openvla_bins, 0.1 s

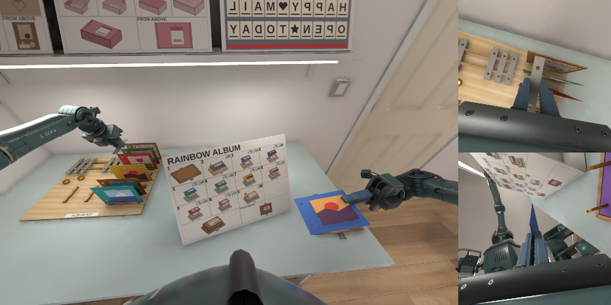R 343 140 446, -97 24 2, 20 75 63, 3. L -482 -35 668, -4 38 92, 99 -8 7, 18. Base. Head 4 39. Camera 560, 0 -78 -63

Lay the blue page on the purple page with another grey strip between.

128 128 128 128 128 128 0 128 128 128 128 128 128 20 129 114 129 128 128
